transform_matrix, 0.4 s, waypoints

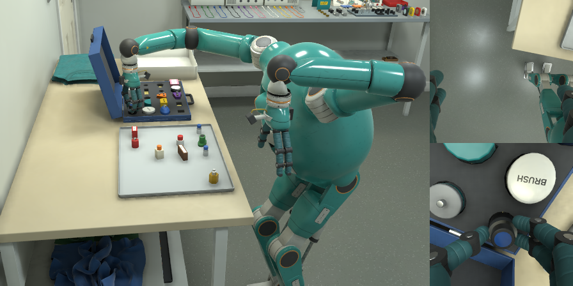R 574 -337 49, 0 1 -100, -37 93 1, 25, tips 0 -22 145, 12 21 147, -12 21 147. L 325 425 211, 1 0 -100, 0 -100 0, 126, tips 0 75 145, 12 -74 147, -12 -74 147. Base. Camera 825 1433 827, -28 -84 -46, -95 30 4
right matrix: -0.928 -0.373 0.001 0.574 -0.373 0.928 0.011 -0.337 -0.005 0.010 -1.000 0.049; gripper: 0.025; thumb: 0.000 -0.022 0.145; index: 0.012 0.021 0.147; middle: -0.012 0.021 0.147
left matrix: 1.000 0.002 0.008 0.325 0.002 -1.000 0.001 0.425 0.008 -0.001 -1.000 0.211; gripper: 0.126; thumb: 0.000 0.075 0.145; index: 0.012 -0.074 0.147; middle: -0.012 -0.074 0.147
base: 0.000 0.000 0.000

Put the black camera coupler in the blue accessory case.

right matrix: -0.928 -0.373 0.002 0.574 -0.373 0.928 0.011 -0.337 -0.006 0.010 -1.000 0.041; gripper: 0.010; thumb: 0.000 -0.013 0.142; index: 0.012 0.013 0.145; middle: -0.012 0.013 0.145
